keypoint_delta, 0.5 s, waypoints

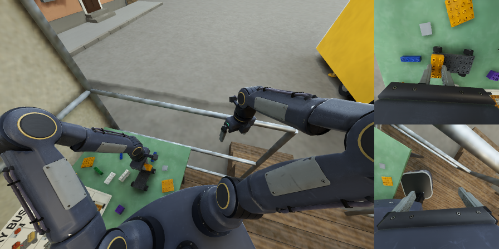R 212 510 340, 0 100 0, 94 0 34, 110. L -235 725 280, 0 100 0, -28 0 -96, 25. Base. Camera 805, 0 79 62, 100 0 0

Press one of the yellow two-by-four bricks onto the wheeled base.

R500500500500500500500500500 L499507499509500523495500476 B500500500
